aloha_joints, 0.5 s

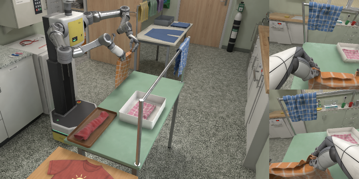R joints 63 58 -61 126 50 -67 116, 632 -77 1082, 0 61 -79, 94 -27 -21, 0, tips 17 43 135, 26 55 136, 5 52 136, -12 51 132. L joints 80 68 -86 127 49 -50 126, 631 105 1082, 0 -61 -79, -94 -27 21, 0, tips 17 -44 135, 26 -54 136, 6 -52 136, -11 -51 132. Torso joints 765. Base. Camera 1398 -1692 1847, -32 80 -51, 92 40 4
[1.398, 1.183, -1.496, 2.213, 0.862, -0.868, 2.198, 0.00, 0.017, -0.044, 0.135, 0.026, -0.054, 0.136, 0.006, -0.052, 0.136, -0.011, -0.051, 0.132, 1.096, 1.006, -1.063, 2.196, 0.869, -1.170, 2.030, 0.00, 0.017, 0.043, 0.135, 0.026, 0.055, 0.136, 0.005, 0.052, 0.136, -0.012, 0.051, 0.132, 0.765, 0.000, 0.000, 0.000]

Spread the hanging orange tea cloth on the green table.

[1.399, 1.177, -1.498, 2.201, 0.869, -0.864, 2.191, 0.00, 0.020, -0.073, 0.122, 0.021, -0.036, 0.128, 0.006, -0.042, 0.130, -0.011, -0.052, 0.132, 1.096, 1.003, -1.065, 2.184, 0.874, -1.165, 2.022, 0.00, 0.020, 0.072, 0.122, 0.021, 0.037, 0.128, 0.006, 0.042, 0.130, -0.012, 0.052, 0.131, 0.765, 0.040, 0.001, 0.000]
